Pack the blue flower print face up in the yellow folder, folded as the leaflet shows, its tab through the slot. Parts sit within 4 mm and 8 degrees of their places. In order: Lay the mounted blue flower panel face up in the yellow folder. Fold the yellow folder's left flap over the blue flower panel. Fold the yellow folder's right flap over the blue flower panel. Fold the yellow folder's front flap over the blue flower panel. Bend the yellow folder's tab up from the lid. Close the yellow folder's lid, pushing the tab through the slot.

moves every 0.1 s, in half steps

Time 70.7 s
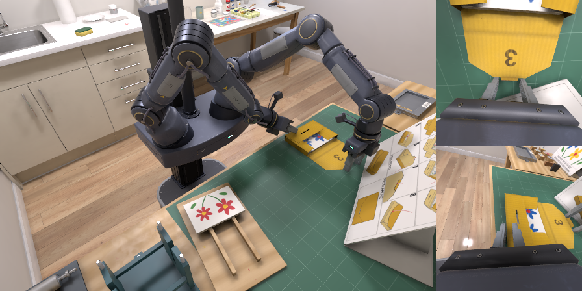C541 R567652440577559526551469420013e482553404 L607658396502600498585500552045e575568462

hold
hold
hold
L499498504494502511500
L499496504489500519500
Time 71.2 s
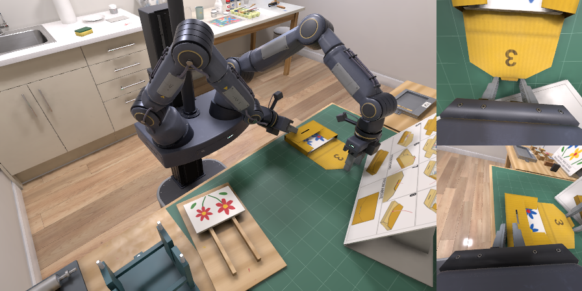C541 R567652440577559526551469420013e482553404 L607657396498600496585504552046e576569464

L499496504494494517500
L498496506501490509500
L497490503503492503500
L498482506
L495472507
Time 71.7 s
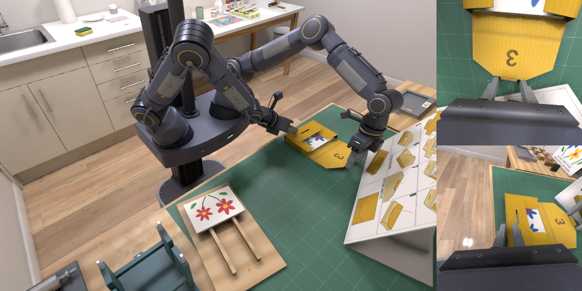C541 R567652440577559526551469420013e482553404 L607655396490599493582512557045e578569465

L495466509
L491462512
L491460514
L487458519500498500500
L483456524503498497500
